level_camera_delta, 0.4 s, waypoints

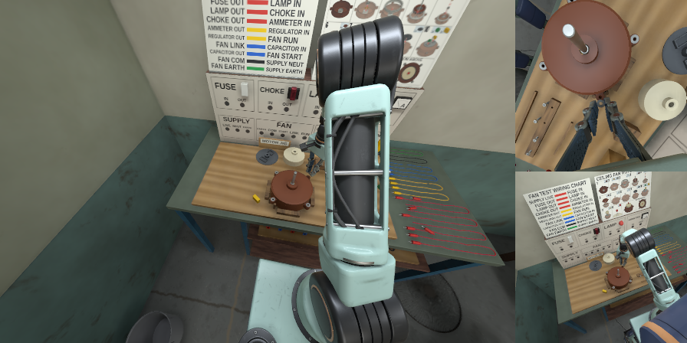R 245 603 491, 0 100 -1, -56 1 83, 16. Base. Camera 722, 0 78 63, 100 0 0

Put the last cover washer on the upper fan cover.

R497505498500500500497 B500500500
